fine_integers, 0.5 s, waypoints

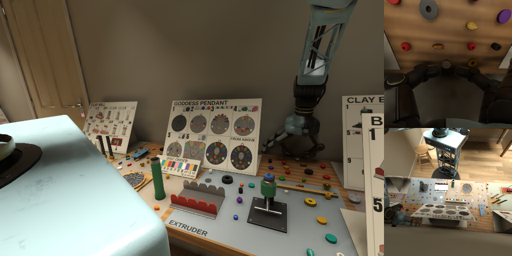R 896 119 809, 8 9 -99, -42 91 5, 27, tips 0 -26 157, 30 125 157, 0 24 160, -30 125 157. Camera 153 -163 1141, 59 77 -26, 78 -62 -8
89596,11885,80851,-6531,29753,1121,2661,0,-2606,15750,3034,12469,15680,0,2385,16003,-3034,12459,15694

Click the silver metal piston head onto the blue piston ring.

89634,11936,79194,-6530,29743,1120,2671,0,-2594,15756,3034,12491,15687,0,2396,15995,-3034,12434,15718
